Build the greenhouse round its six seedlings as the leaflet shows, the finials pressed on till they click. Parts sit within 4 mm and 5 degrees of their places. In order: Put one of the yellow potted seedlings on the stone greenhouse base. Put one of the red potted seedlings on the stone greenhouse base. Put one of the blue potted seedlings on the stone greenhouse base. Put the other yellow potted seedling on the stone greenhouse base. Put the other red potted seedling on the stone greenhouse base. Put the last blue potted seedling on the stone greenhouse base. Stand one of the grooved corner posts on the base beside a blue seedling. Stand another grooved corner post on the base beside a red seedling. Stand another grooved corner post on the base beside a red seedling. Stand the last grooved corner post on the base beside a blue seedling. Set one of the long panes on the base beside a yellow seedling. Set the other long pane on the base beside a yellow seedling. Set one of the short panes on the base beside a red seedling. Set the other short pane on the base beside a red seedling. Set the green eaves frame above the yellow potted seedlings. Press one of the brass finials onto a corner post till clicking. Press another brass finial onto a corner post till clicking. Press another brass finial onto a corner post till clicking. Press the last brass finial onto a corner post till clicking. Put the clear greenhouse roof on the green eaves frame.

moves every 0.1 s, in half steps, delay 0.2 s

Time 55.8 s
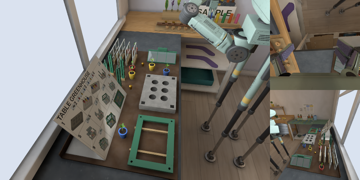C544 R638630578500600500475500403120e579594515

hold
B501499504
B505496513
B511492526
B516488539
B521484552
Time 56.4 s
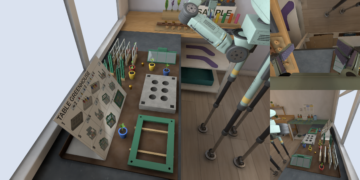C544 R636630578500600500476500403120e578594514

B524482561
B527480567
B529479572
B531478576
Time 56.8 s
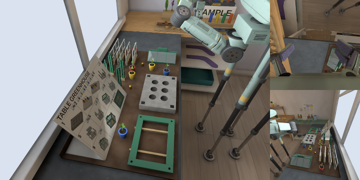C544 R609630574500600500493500400120e564594503

B531478576
B530479572
B526481565
B523483559
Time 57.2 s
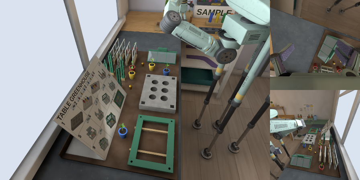C544 R575630563500600500515500401120e547595484

B519486549
B515489537
B510493524
B504497511
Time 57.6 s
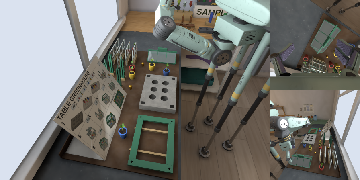C544 R552630549500600500530500405120e536595466

hold
hold
hold
hold
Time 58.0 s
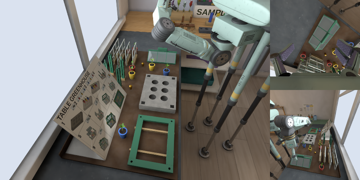C544 R548630546500600500533500406120e534595461

hold
hold
R498492495500500500460
R494486486500500500460
R486492467500500500460
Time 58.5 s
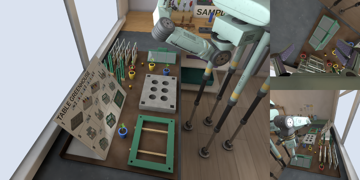C544 R548630546500600500533500406120e534594461

R477506446500500500460
R465524426500500500460
R461538413500498500461
R461550408
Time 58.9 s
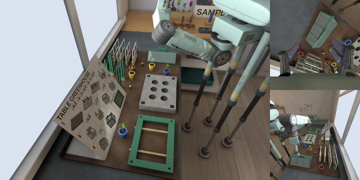C544 R545630538500600500533500406096e534595455

R462552411e520524404
R461554413e533510402
R462554414e532520411
R463556412e538520412
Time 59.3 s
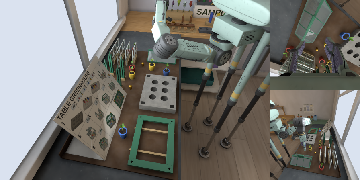C544 R536640519500600500534500406062e535603434

R462556414e545512417
R466546427499498502500e538516434
R471540439e529522450
R482528458
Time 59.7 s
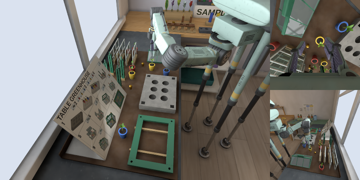C544 R528652501500600500534500406062e543607416

R489516474
hold
R499502497
R500500500
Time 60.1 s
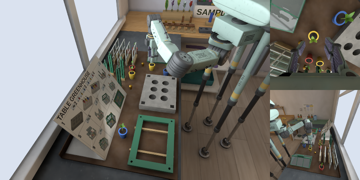C544 R524657493500600500535500406062e548611407

hold
R500500500
R502508505
R504518509
R507534513
R507548513
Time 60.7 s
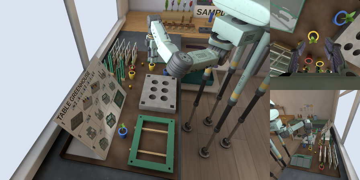C544 R525658494500600500535500406062e548611407

R504554509
R503550504
R500536500
R501524498
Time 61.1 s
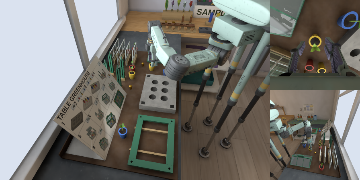C544 R526668496500600500535500406062e546615408

R500512500
hold
hold
hold
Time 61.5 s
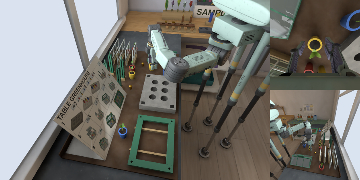C544 R526672496500600500535500406062e546619408

R500500500500500500460
R500500500500500500460
R500500500500500500460
R500500500500500500460
R500500500500500500460
R500500500500500500460
